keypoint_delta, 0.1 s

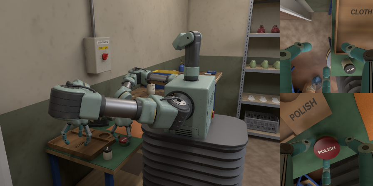R -92 540 1025, 0 100 0, 100 0 4, 56, tips 0 -35 147, 32 18 147, -31 18 147. L -285 451 860, -12 99 7, -4 -7 100, 71, tips 0 44 146, 38 -22 146, -38 -22 146. Base. Camera 571, 0 27 96, 100 1 0

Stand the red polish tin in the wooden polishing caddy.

R500500500517500501483500500t500499500i495498500m505498500 L500500500500500505500500496t500500500i500500500m499500500 B500500500
